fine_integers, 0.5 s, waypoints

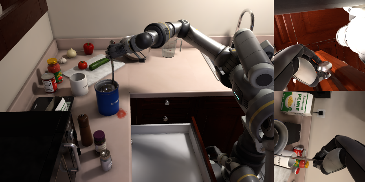R 733 -249 601, 42 -65 -63, 87 49 8, 0, tips 12 34 103, 18 42 105, 6 38 103, -9 38 100, -23 39 91. L 210 -83 45, 70 -39 -60, 49 87 1, 10, tips 12 -28 103, 16 -58 105, 3 -44 106, -10 -42 99, -23 -48 92. Camera 644 739 1119, -3 -81 -59, -100 4 0
73340,-24935,60098,11970,19561,-4760,0,1233,3393,10315,1776,4150,10531,586,3809,10342,-935,3804,9999,-2306,3936,9127,20991,-8256,4526,5691,21498,-2780,972,1202,-2849,10269,1569,-5767,10537,348,-4396,10577,-1035,-4237,9947,-2280,-4771,9188

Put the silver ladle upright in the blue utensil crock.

73340,-24979,52453,11980,19570,-4737,0,1532,6090,8915,1485,1622,9037,458,3315,10007,-958,3813,10010,-2305,3736,9027,21037,-8237,4162,5702,21603,-2819,0,2293,-5751,8765,1671,-3606,9658,361,-4294,10528,-1013,-3914,9858,-2284,-4758,9186
